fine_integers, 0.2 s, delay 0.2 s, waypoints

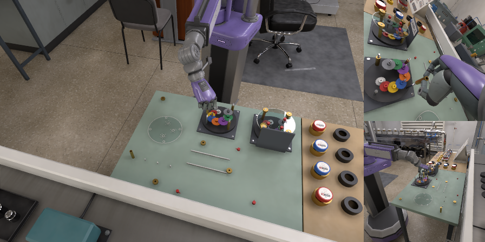R 549 248 131, 1 -1 -100, 41 91 0, 0, tips 17 36 104, 20 58 104, 7 33 70, -7 29 64, -17 31 56. Base. Camera 1145 537 852, -52 -37 -77, -54 84 -4
54871,24850,13127,6639,30624,-86,0,1717,3650,10401,1954,5787,10373,695,3264,6983,-744,2887,6398,-1656,3053,5608,0,0,0

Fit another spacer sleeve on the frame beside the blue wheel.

54904,24862,12479,6642,30691,-53,0,1781,4059,10162,2029,5288,10115,693,3227,7054,-773,2912,6271,-1620,3070,5725,14,-38,0
